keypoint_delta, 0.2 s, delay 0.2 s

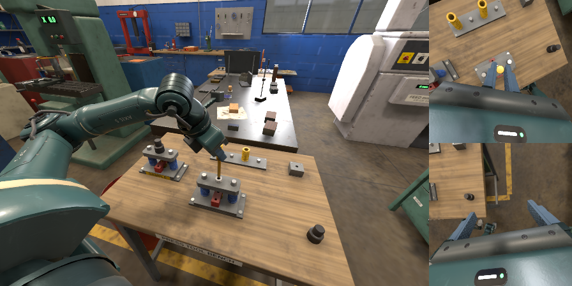R 437 246 106, 6 90 43, 99 0 -14, 110. L 13 281 346, 40 87 28, 58 0 -82, 17. Base. Camera 489, 0 57 82, 100 0 0

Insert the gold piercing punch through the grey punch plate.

R500500500 L499508500496500508505499496 B500500500
